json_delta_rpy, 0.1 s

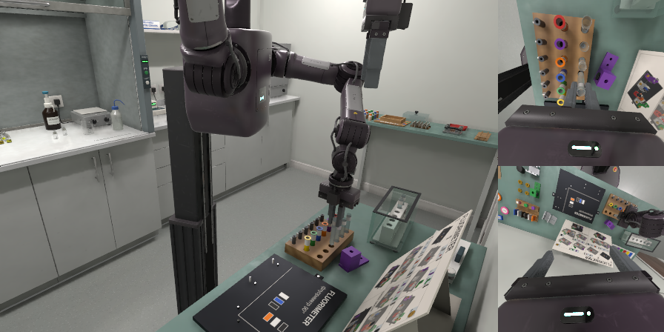R 392 -268 586, 0 0 -100, 0 100 0, 110. L 380 -8 128, 0 0 -100, 90 -43 0, 14. Base. Camera 348 -857 639, -26 89 -38, 96 29 2

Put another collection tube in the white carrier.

{"left": {"position": {"x": 1.8, "y": 1.1, "z": 24.2}, "grip": 0.10}}
